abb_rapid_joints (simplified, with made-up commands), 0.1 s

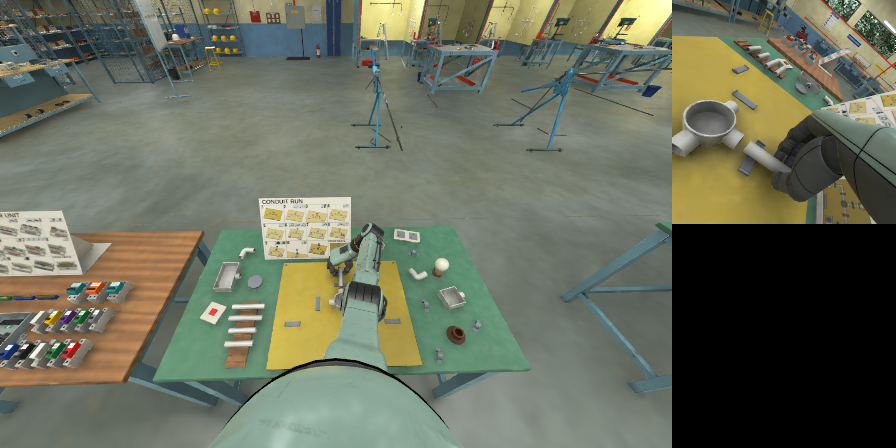R joints 13 42 40 35 -92 -106, 671 -20 26, 0 -1 -100, -2 100 -1, 15, tips 19 38 148, 30 72 150, 8 73 150, -13 52 68. Torso joints 780. Base. Head 0 45. Camera 112 0 891, 71 0 -71, 0 -100 0
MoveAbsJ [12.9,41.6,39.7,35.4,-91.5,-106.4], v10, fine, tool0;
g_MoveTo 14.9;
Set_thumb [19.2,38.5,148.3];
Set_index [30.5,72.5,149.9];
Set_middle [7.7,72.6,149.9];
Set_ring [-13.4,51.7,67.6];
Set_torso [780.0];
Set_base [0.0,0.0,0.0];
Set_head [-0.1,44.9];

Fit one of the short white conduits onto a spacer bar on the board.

MoveAbsJ [13.0,41.1,40.5,35.3,-92.1,-106.6], v40, fine, tool0;
g_MoveTo 0.4;
Set_thumb [19.7,49.5,145.3];
Set_index [29.6,66.1,147.8];
Set_middle [7.4,66.9,147.8];
Set_ring [-13.4,51.8,67.6];
